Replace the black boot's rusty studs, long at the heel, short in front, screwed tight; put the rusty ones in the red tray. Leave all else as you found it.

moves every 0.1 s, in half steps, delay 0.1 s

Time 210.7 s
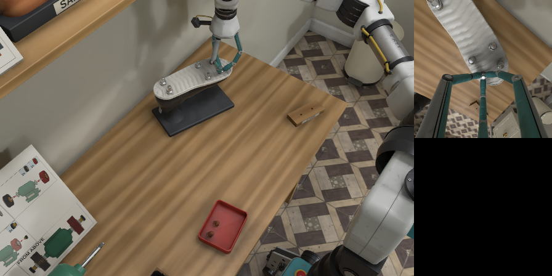C555 R514722474500600500560500580008t500490699i510506699m491505699e602660472

R502496499500636500500
R502496499500636500500
R502496499500634500500
R502496499501634502500e500494500
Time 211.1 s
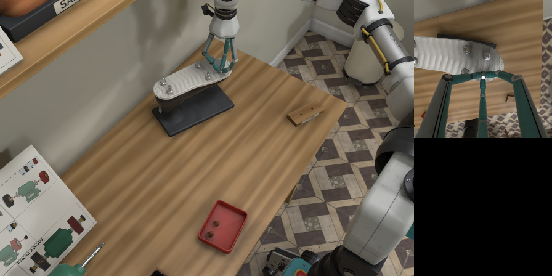C555 R514722474500600500599500511008t500490699i510506699m491505699e602660472

R503496498501634502500
R503496498500636500500
R503496498500636500500
R503496498500636500500
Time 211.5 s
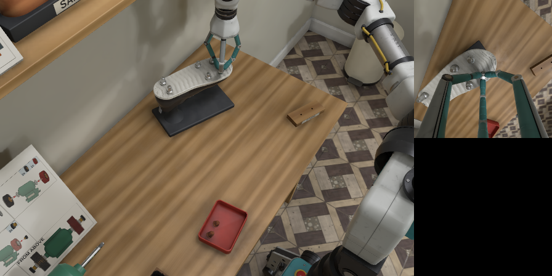C555 R514722474500600500577500436008t500490699i510506699m491505699e603659472

R503496498502634499500e496492498
R503496498502634499500
R502496496500634500500
R502496496500636500500t500509497m511492495
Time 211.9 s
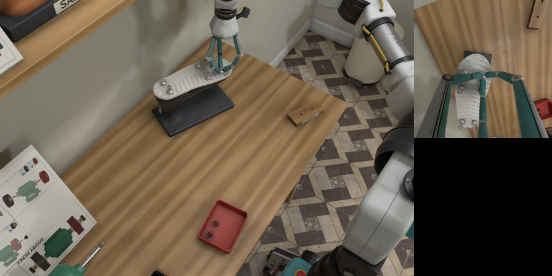C555 R514722474500600501507501400008t500490699i510506699m491505699e603658472

R502496496500636500500
R502496496500636500500
R502496496501634502500
R502496496501610502500e504492499
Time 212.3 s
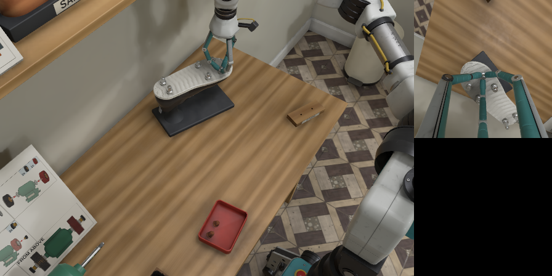C555 R514722474500600500432500426008t500490699i510506699m491505699e603657472

R502496496500568500500
hold
hold
hold
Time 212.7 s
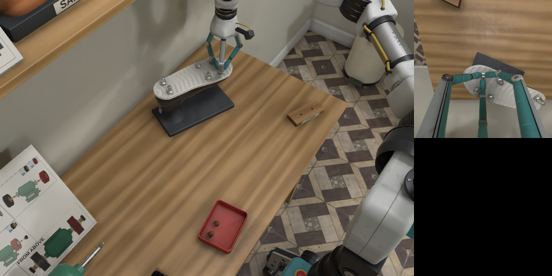C555 R514722474500600500409500458008t500490699i510506699m491505699e603656472

hold
Rt500505499i495497498m506496498
Rt500501500i500500501m501500500
Rt500499500i501500500m499500500
Rt500498500i501501500m499501500
Rt500498499i502501499m498501499
Rt500497500i503501500
Ri502501500m498501500
Rt500497500
R500498497500478500500i501500500
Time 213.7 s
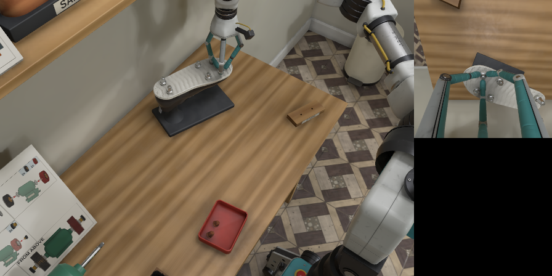C555 R514722474500600500409500458016t500486699i513508699m487507699e603656472

R500498497500438500500t500498500m499501500
R500498497500400500500
R500496497500380500500
R500496497500374500500
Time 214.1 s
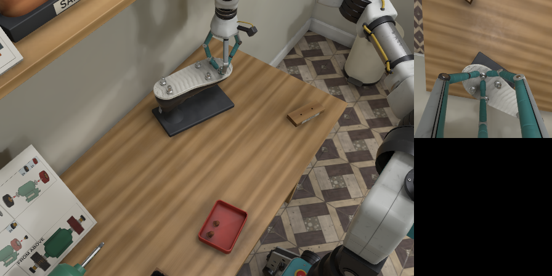C555 R514722474500600500425500433019t500484699i514508699m486508699e603656472

R500498497500374500500
R500498497502374499500
R499498496500372500500
R501496494500372500500e503502500
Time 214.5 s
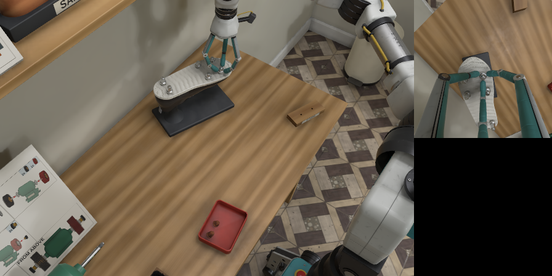C555 R514722474500600500491500400020t500484699i514508699m486508699e603658472

R502498496500372500500
R500498497500374500500
R500498497500374500500
R500498497500372500500
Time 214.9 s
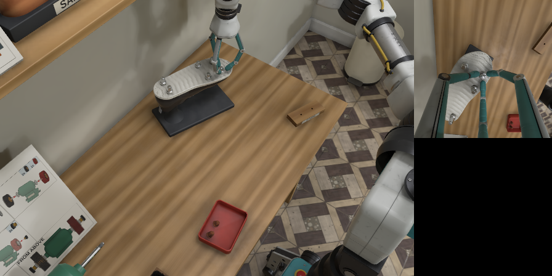C555 R514722474500600500563500422020t500484699i514508699m486508699e603658472

R500498497500372500500
R500498497500372500500
R500498497500374500500
R499496496500374500500e503500500
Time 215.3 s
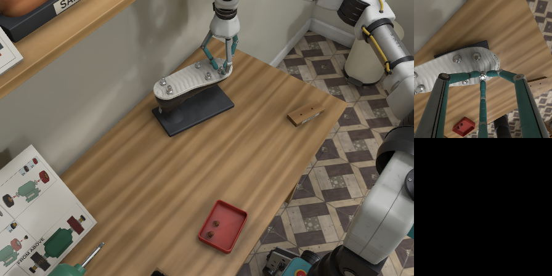C555 R514722474500600500599500487020t500484699i514508699m486508699e602660472

R500496497500372500500
R500496497500372500500
R500498497500372500500
R502498496500374500500
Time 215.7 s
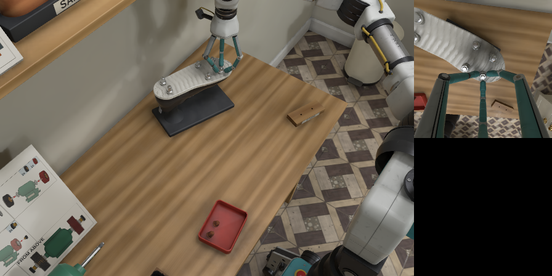C555 R514722474500600500581500559020t500484699i514508699m486508699e602659472

R502498496500374500500
R500498497500372500500
R500498497500372500500
R500498497500372500500e500500500
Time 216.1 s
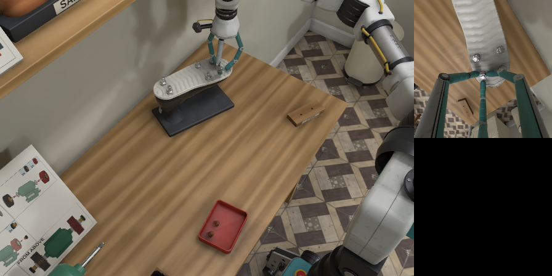C555 R514722474500600500517500598020t500484699i514508699m486508699e603661473

R500498497502374499500
R500496497502374499500
R500498497502372499500
R500498497499394498500
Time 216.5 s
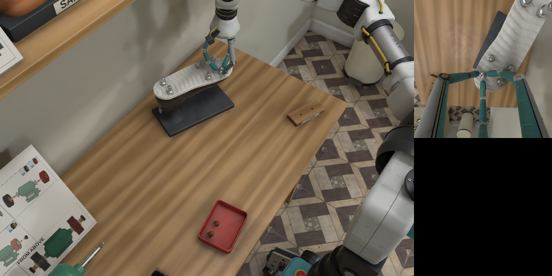C555 R514722474500600501445499583020t500484699i514508699m486508699e603661473

R500498497499436498500
hold
hold
hold
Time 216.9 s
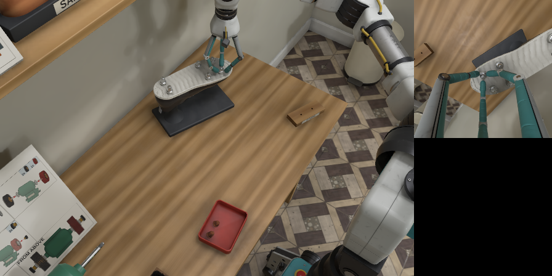C555 R514723474501600500413500549020t500484699i514508699m486508699e602661472

hold
Rt500504500i496498500m504498500
hold
Rt500504500m504498500
Rt500504500i500500501m504498500
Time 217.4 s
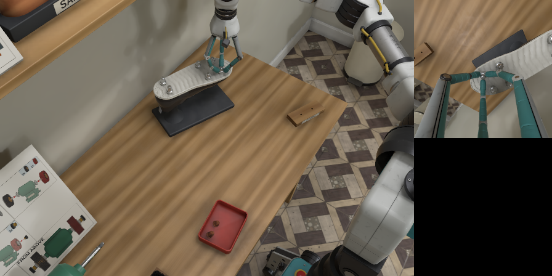C555 R514723474501600500413500549013t500487699i511507699m489506699e602661472

Rt500504500m504498500
Rt500501500i499499500m501499500
Rt500504498i492495496m506496497
Rt500508497i487492494m511493495
R499498496500522500500t500509497i487492495m512493495
R501496494501566502500t500505498i492496497m508496497
R502496496501604502500t500505498
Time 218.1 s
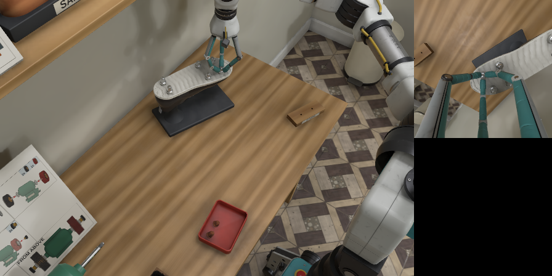C555 R514723474501600500414500552009t500489699i510506699m491505699e602661472

R500496497501624502500
R500496497500632500500i491496497m508494497e497496500
R500496497500634500500t500507498i489496496m509493496
R500496497501634502500i488495496m510493496
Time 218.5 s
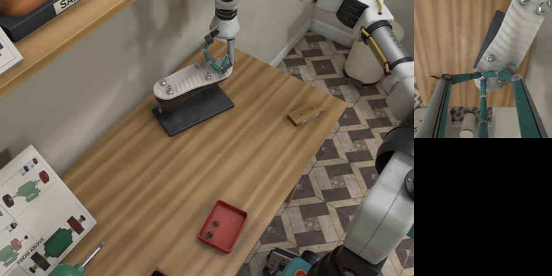C555 R514723474500600500465500594009t500489699i511505699m492506699e602661473

R500496497501634502500t500508497i487495495m510493495
R500496497501634502500
R500496497500634500500
R500496497500632500500e502492499
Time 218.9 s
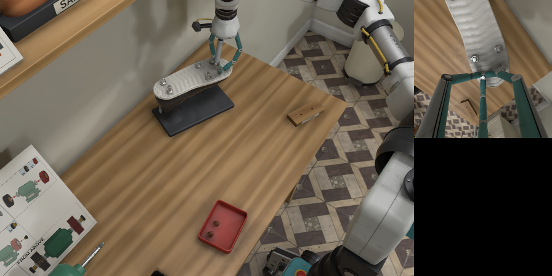C555 R514723474500600500543500590009t500489699i510505699m492505699e602661473

R500496497500632500500
R500496497503634500500
R500496497503634500500
R500496497503634500500
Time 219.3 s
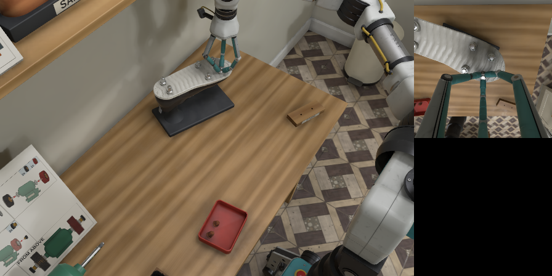C555 R514723474500600500595500532009t500489699i510505699m491505699e603659472

R502496499500634500500
R502496499500634500500
R502496499500634500500i488496496m510493496
R503496498501632502500e500492500
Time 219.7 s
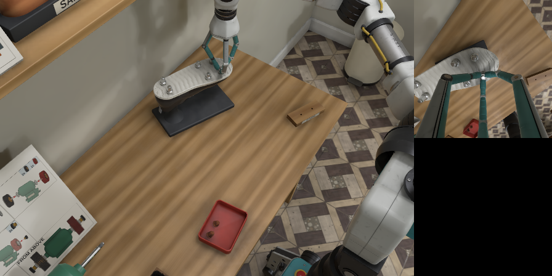C555 R514723474500600500589500455009t500489699i510505699m491505699e602659472

R503496498501632502500
R502496496501634502500
R502496496500634500500
R502496496500610500500m512493495
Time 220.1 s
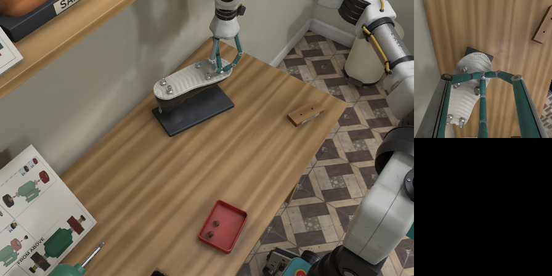C555 R514723474500600501530501405009t500489699i509506699m490505699e603658472

R502496496500568500500
hold
hold
hold
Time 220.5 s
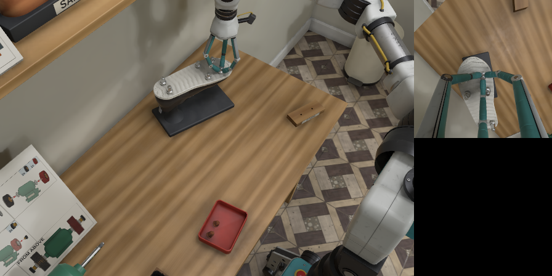C555 R514723474500600501481501402009t500490699i510506699m491505699e603658472

hold
R502496496500518500500t500510497i487494495m514491494
R502496496500538500500t500512495i483492493m517489492
R502496496500552500500t500513495
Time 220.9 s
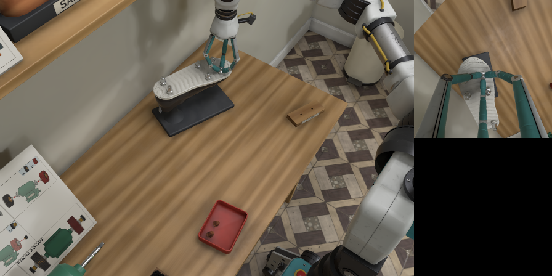C555 R514723474500600501478500403008t500490699i510506699m491505699e603658472

R502496496500554500500m517488492
R502496496500550500500t500512496i482493493
R502496496500542500500
R502496496500538500500i481494493m515486492
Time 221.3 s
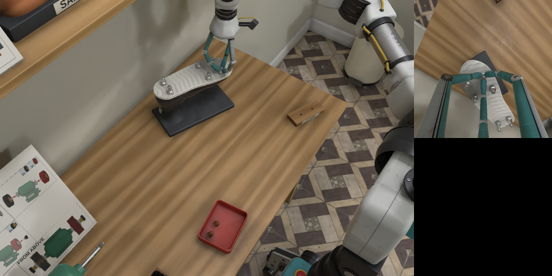C555 R514723474500600501449500414008t500490698i510505699m492507699e603658472

R502496496500536500500
R500496497500534500500i480495493m514484492
R500496497500534500500
R500496497500528500500i479497492
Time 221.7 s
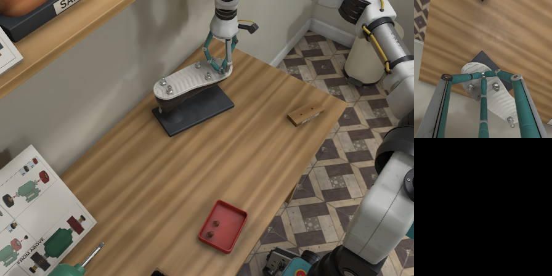C555 R514723475500600500431500427008t500490698i511504699m493507699e603658472

R500496497500522500500
R500496497500518500500i478498492m512483492e499492498
R500496497500518500500
R500496497502518499500i477499492m512481492
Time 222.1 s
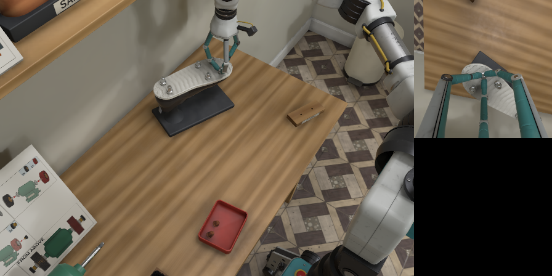C555 R514723475500600500421500438008t500490698i511504699m493507699e603657472

R500496497502516499500
R500496497500516500500
R500496497500516500500
R500496497500518500500i476500492m511480492
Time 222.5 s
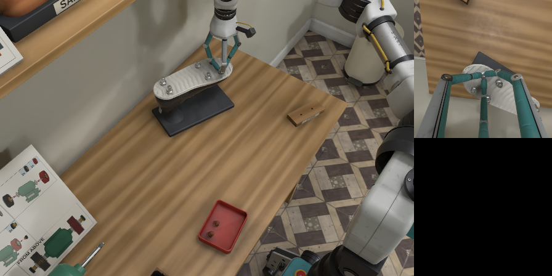C555 R514723475501600500416501446008t500490698i511504699m493507699e602656472

R500496497500516500500
R500496497501512502500
hold
Rt501512496i476501492m510479492
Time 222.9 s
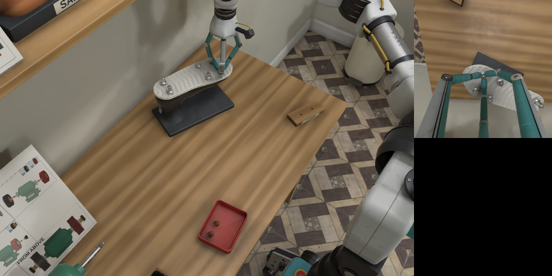C555 R514723475500600500411500454008t500490698i512504699m493507699e603656472

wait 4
R500494497
hold
hold
Rt500506498i488499497m506491497
Rt500501500i499500500m500500501
Rt500499500i501501500m499500500
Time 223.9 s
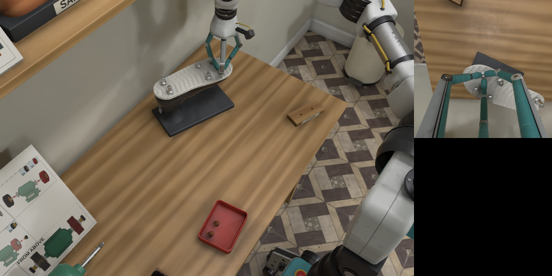C555 R514723475500600500411500454009t500490698i512503699m493507699e603656472

Rt500498500m498500500
Rt500498499i501502499m498500499
Rt500497500i501502500m497501500
Rt500492500i506506500m492503500
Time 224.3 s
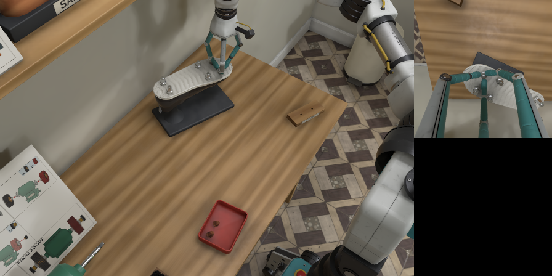C555 R514722475500600501411500455014t500487698i514505699m491509699e603656472

Rt500493501i505505500m492502500
Rt500494501i503504500m493501500
hold
R502490496
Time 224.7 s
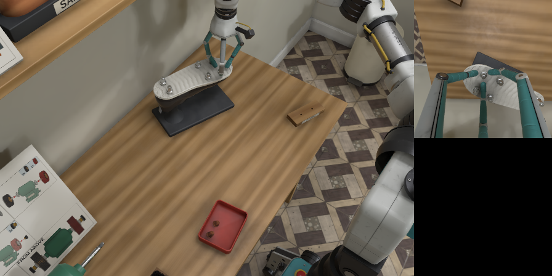C555 R514722475500600501411500455029t500479699i519510699m483511699e603656472

R502480496
R504464495503498500500
R505452491505492504500
R513452485512486509500
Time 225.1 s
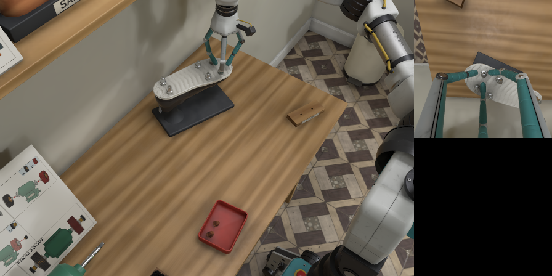C555 R514719475500600501411500454029t500479699i519510699m482511699e603655472

R520462480517478512500
R526476475522472516500
R526486472525468516500
R528490474525468516500
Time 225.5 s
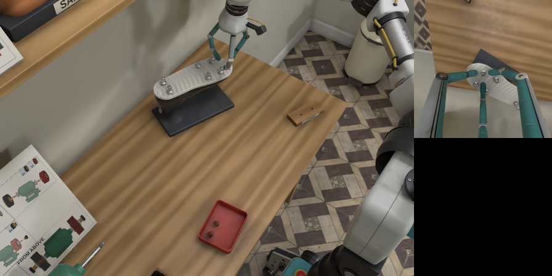C555 R517713472491599511418499443029t500479699i519510699m482511699e610652473

R528492474525468516500
R528492474526468518500
R529492472526468518500
R529492472526468518500
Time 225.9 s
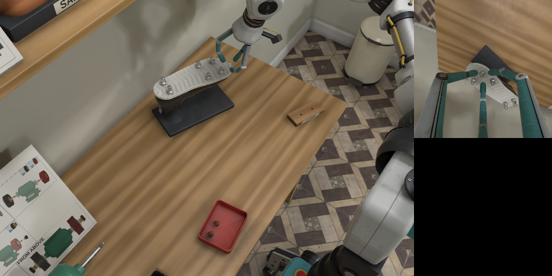C555 R521712469477595523431501428029t500479699i519510699m482511699e621652474

R528492474523468517500
R529494475523468517500
R529494475525468516500
R529494475526468518500
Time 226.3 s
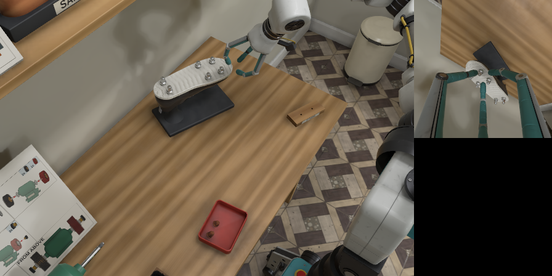C555 R525710466462587531446506416029t500479699i519510699m482511699e633654474

R529494475526468518500
R527494476523470517500
R526494478522472516500
R521496481517476512500
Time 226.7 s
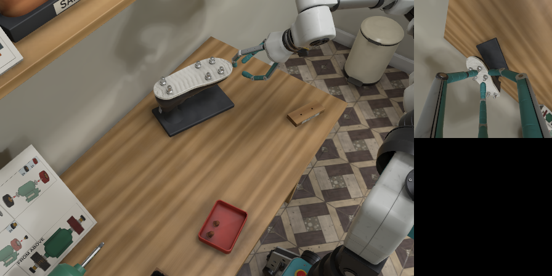C555 R529709462447577535461514409029t500479699i519510699m482511699e646658473

R515496483515482509500
R510498490509488505500
R504498492
hold
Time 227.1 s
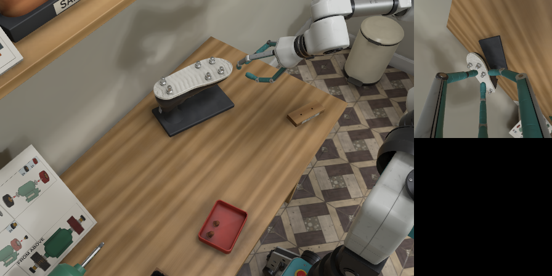C555 R531708461439571535470520407029t500479699i519510699m482511699e655661471

hold
hold
hold
hold
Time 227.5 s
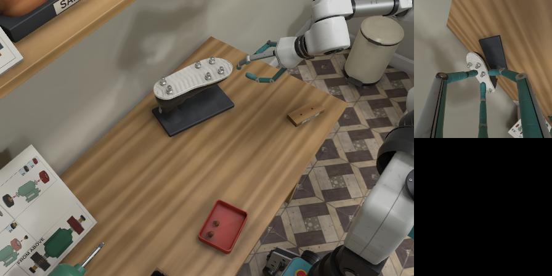C555 R531708460439571535470520407029t500479699i519510699m482511699e655661471

hold
hold
hold
hold
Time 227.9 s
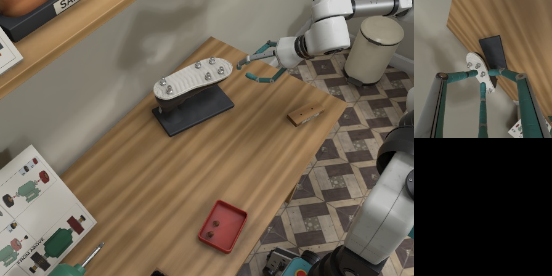C555 R531708460439571535470520407029t500479699i519510699m482511699e655661471

done
